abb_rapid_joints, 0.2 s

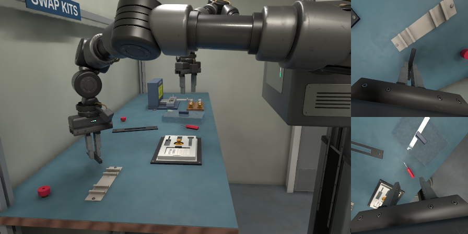R joints 128 44 -121 129 -71 18 -149, 420 -300 172, 0 0 -100, -64 -77 0, 51. L joints 97 3 -116 53 -73 20 -81, 649 130 49, 0 0 -100, 67 74 0, 9. Torso joints 717. Base. Camera 291 741 344, 17 -95 -27, -98 -17 -2
T_ROB_R: MoveAbsJ [127.8,44.0,-121.3,129.5,-70.5,18.0,-148.9], vmax, fine, tool0;
T_ROB_R: g_MoveTo 51.5;
T_ROB_L: MoveAbsJ [96.8,3.3,-116.1,53.4,-73.1,20.4,-80.5], vmax, fine, tool0;
T_ROB_L: g_MoveTo 9.3;
Set_torso [717.2];
Set_base [0.0,0.0,0.0];

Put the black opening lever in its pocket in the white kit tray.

T_ROB_L: MoveAbsJ [99.9,4.3,-116.1,61.6,-72.3,20.5,-76.5], vmax, fine, tool0;
T_ROB_L: g_MoveTo 8.3;
